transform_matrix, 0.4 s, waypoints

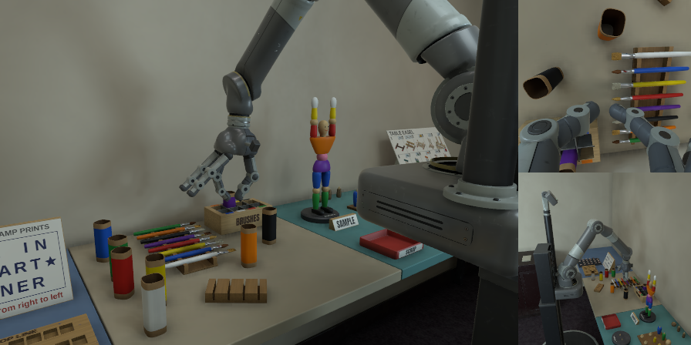R 561 217 156, 0 10 -100, -2 99 10, 12, tips 0 -19 176, 30 124 157, 0 16 178, -30 124 157. Base. Camera -312 593 403, 87 -45 -20, -46 -89 0
matrix: -1.000 -0.023 0.002 0.561 -0.022 0.995 0.098 0.217 -0.005 0.097 -0.995 0.156; gripper: 0.012; thumb: 0.000 -0.019 0.176; index: 0.030 0.124 0.157; middle: 0.000 0.016 0.178; ring: -0.030 0.124 0.157
base: 0.000 0.000 0.000

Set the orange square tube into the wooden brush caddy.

matrix: -0.999 0.053 0.005 0.446 0.053 0.995 0.089 0.249 0.000 0.089 -0.996 0.145; index: 0.030 0.124 0.158
